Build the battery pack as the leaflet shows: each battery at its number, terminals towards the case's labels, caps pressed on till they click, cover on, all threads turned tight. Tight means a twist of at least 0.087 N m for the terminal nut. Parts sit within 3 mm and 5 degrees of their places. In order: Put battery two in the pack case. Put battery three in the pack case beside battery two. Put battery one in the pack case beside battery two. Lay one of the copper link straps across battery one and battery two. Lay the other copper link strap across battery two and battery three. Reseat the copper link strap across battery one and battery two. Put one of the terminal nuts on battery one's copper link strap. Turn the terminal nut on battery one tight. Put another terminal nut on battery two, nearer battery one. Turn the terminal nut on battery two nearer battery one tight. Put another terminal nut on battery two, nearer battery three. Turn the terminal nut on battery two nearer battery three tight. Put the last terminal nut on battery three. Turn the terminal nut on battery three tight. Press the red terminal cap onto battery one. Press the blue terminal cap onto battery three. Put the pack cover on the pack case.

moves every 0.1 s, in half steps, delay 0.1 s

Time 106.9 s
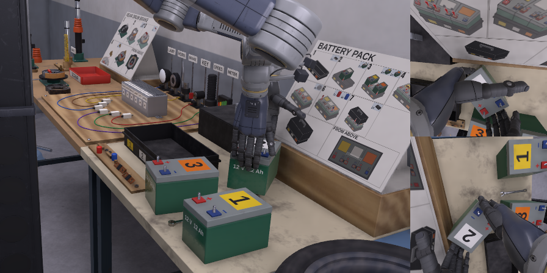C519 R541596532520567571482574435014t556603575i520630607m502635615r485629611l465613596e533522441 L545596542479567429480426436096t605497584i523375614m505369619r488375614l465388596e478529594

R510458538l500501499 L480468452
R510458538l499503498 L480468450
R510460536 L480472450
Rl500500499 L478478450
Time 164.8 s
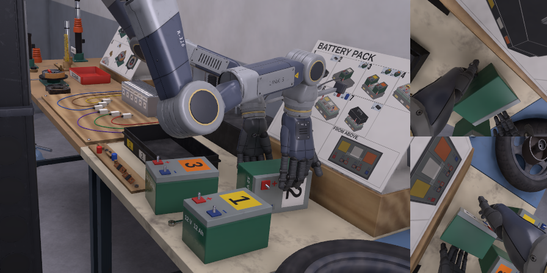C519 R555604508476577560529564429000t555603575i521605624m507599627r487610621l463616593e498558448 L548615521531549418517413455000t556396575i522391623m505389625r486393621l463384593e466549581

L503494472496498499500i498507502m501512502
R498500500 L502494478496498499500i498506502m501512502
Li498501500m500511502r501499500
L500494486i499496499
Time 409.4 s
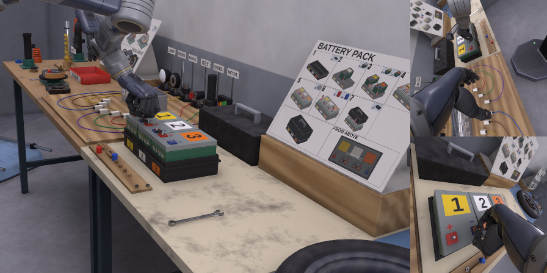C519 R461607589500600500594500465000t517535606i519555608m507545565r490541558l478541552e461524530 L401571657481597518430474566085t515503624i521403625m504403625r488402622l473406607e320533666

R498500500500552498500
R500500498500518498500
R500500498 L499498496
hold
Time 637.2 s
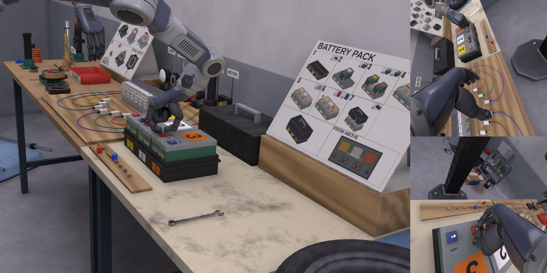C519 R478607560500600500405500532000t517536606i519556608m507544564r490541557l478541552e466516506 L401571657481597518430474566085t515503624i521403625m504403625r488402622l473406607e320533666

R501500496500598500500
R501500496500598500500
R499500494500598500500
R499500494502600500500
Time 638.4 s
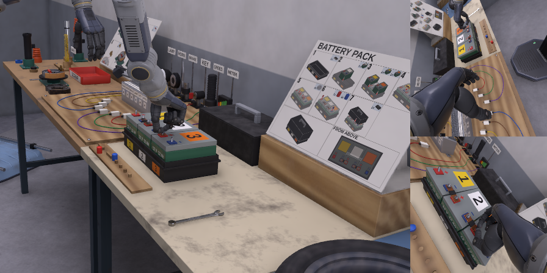C519 R479607559500600500559500581000t517535606i519555608m507544564r490542557l478541552e464493491 L401571657481597518430474566085t515503624i521403625m504403625r488402622l473406607e320533666

R496500497500534500500e504508513
R498500500500556500500e504532503
R498500500500582500500e500576478
R496500497500594500500e494608477
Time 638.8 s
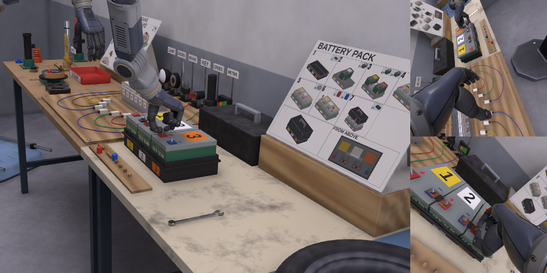C519 R479607559500600501583500556000t517535606i519555608m507544564r490542557l478541552e465496492 L401571656481597518430474566085t515503624i521403625m504403625r488402622l473406607e320533666

R496500497498598500500
R496500497498598500500
R496500499500598500500e500570559
R496500499500598500500
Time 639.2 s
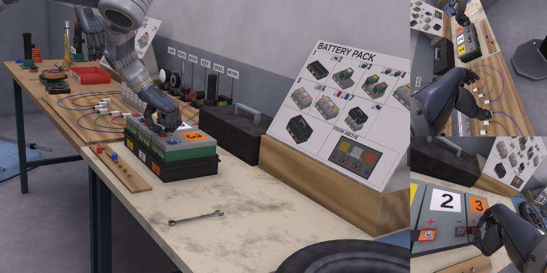C519 R479607558500600500599500486000t518535606i519555608m507544564r490542557l478541552e464517493 L401571656481597518430474566085t515503624i521403625m504403625r488402622l473406607e320533666

R496500499500594500500e494556562
R496500499498562500500
hold
hold
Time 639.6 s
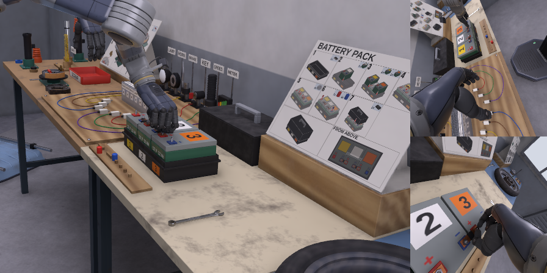C519 R478607558499600499577500436000t518535606i519556608m507544564r490542557l478541552e463527503 L401571657481597518430474566085t515503624i521403625m504403625r488402622l473406607e320533666

Rt501504499i500497499
Rt500501500i500499500
Rt500499500i500501500
Rt500497500i500502500
Rt500495501i500504499
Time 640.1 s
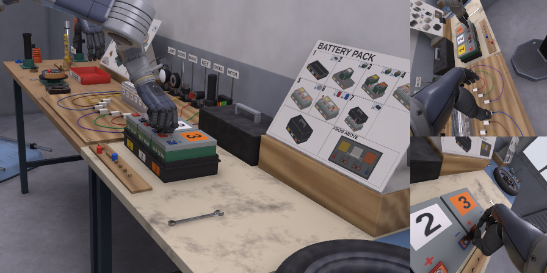C519 R478607558500600499577500436000t518535606i519556608m507544564r490542557l478541552e463527504 L401571657481597518430474566085t515503624i521403625m504403625r488402622l473406607e320533666

Rt500495501i499506500m500500502r500500501l500499501
Rt500498500m500499505r500500503l500499504
Rm500500506r500499504
R500498498502496500500m500500506r500499504
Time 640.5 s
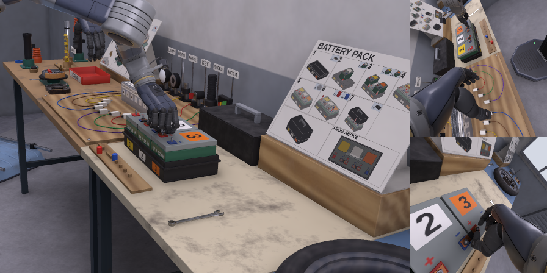C519 R478607558500600499577500436007t518531607i518562608m507544569r490542560l478540555e463528504 L401571657481597518430474566085t515503624i521403625m504403625r488402622l473406607e320533666

R500498500502462500500m500500505r500500503l500500502
R500496498500424500500r500500502e507456457
R500496498500404500500r500500502l501500502e507438444
R500496498502398500500m500500501r500500502e502430439
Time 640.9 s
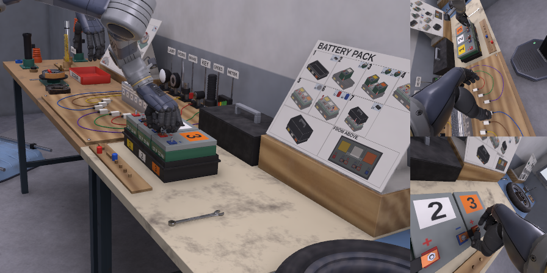C519 R478607558499600499595500470007t518531606i518563608m507544573r490541563l478540557e464523499 L401571657481597518430474566085t515503624i521403625m504403625r488402622l473406607e320533666

R500496498502398500500r500500502
R500496498502398500500l500499501e484450435
R500498500502398500500r500499501e487442453
R502498500502398498500
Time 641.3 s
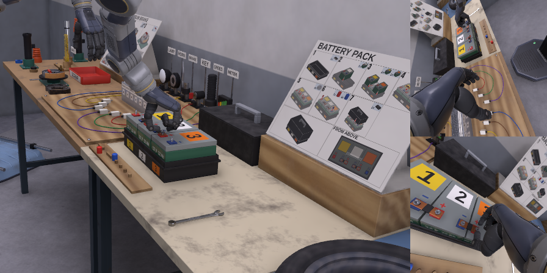C519 R479607558499600499589501546007t518531606i518563608m507543574r490541565l478540559e463509485 L401571656481597518430474566085t515503624i521403625m504403625r488402622l473406607e320533666

R502498500502400500500r500499501l501500501
R502498502502400500500
R501496504502398500500
R499496504502398500500e512490540
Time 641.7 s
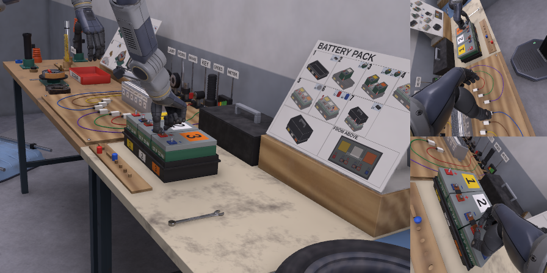C519 R479607559500600500532500595007t518531606i518563608m507543574r490540566l479539560e463496485 L401571656481597518430474566085t515503624i521403625m504403625r488402622l473406607e320533666

R499496504502398500500e509524522
R498500500500398502500e508554513
R498500500500400500500e507572517 Le502500500
R498500500500400500500e505578529
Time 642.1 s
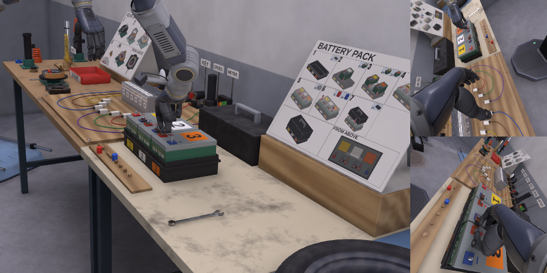C519 R479607559500600500456500590007t518531606i518563608m507543574r490540566l479539560e465499491 L401571657481597518430474566085t515503624i521403625m504403625r488402622l473406607e320533666

R498500500498400500500
R498500500498400502500
R495500505500398502500e503536594
R493502505500398500500
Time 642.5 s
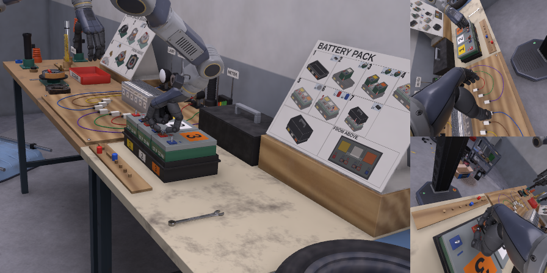C519 R479607559500600500406500534007t518531606i518563608m507543574r490540566l479539560e466511503 L401571656481597518430474566085t515503624i521403625m504403625r488402622l473406607e320533666

R494504501500400500500
R496506501500404500500
R496504501500438500500
R498500502500478500500
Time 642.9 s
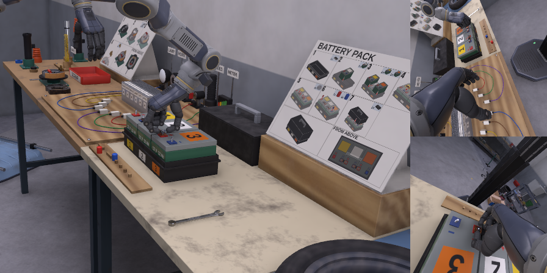C519 R478608559500600500407500463007t518531606i518563608m507543574r490540566l479539560e465514521 L401571657481597518430474566085t515503624i521403625m504403625r488402622l473406607e320533666

R498498500500496500500
R498500498
Rt499503500i500496500
Rt500505500i501495500
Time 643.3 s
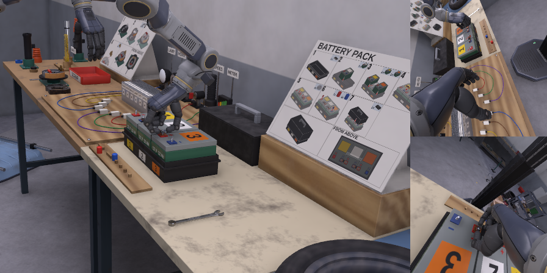C519 R478608559500600500409500459007t518531606i518563608m507543574r490540566l479539560e465514523 L401571656481597518430474566085t515503624i521403625m504403625r488402622l473406607e320533666

Ri501495500
Rt500503500i501495500
Ri500495500
Rt500498499i500499499
Rt500500498i500497497m500500499r500500498l500500499
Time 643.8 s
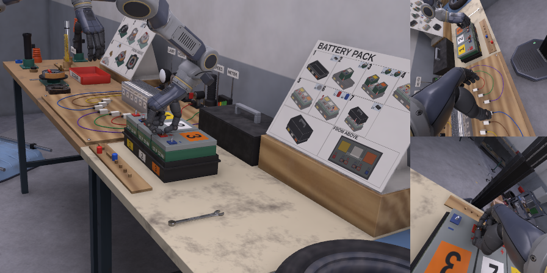C519 R478608559500600500409500459000t517535607i518557609m507543574r490540566l479539560e465514523 L401571657481597518430474566085t515503624i521403625m504403625r488402622l473406607e320533666

Rt501503497i501495496m500500497r500500497l500500497
R498500500500504500500
R500500500500536500500t500505498i501493497m500500497r500500497l501500497
R500500500500574500500t500505499m500500497r500500497l501501498
R502500498500590500500m500500497l501501498
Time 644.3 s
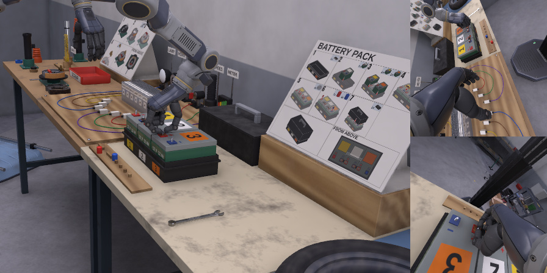C519 R478608560500600500405500470000t518535605i519556608m507544571r490540563l479539557e465515521 L401571657481597518430474566085t515503624i521403625m504403625r488402622l473406607e320533666

R502500498500592500500m500500497r500500497l500500498
R503500496500594500500m500500497l500500498
R503500496500594498500
R503500496500592498500m500500497r500501497l500501498
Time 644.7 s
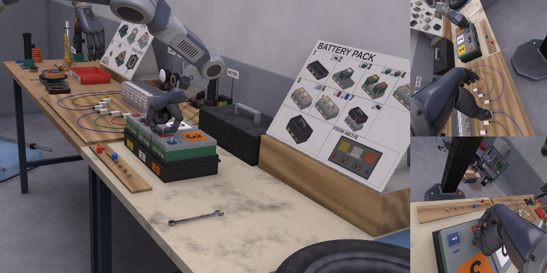C519 R478608560500600499411500546000t518536605i518556608m507544567r490540560l479540554e465514498 L401571657481597518430474566085t515503624i521403625m504403625r488402622l473406607e320533666

R501500496502592500500
R501500496502594500500e480474426
R501500496500594500500m500501498r500501499l500501498
R501500496500592498500
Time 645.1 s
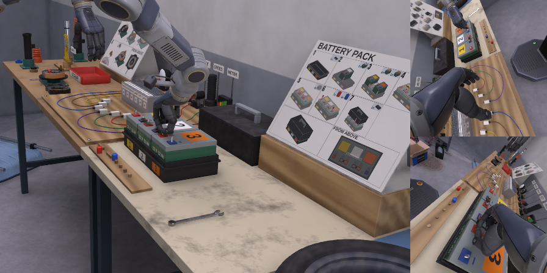C519 R479608560499600500455500589000t518536606i518556608m507544564r490541557l478541552e463511485 L401571656481597518430474566085t515503624i521403625m504403625r488402622l473406607e320533666

R499500496500590498500
R499500496500572500500r500501499
R498500498500550500500
R498502498500540500500
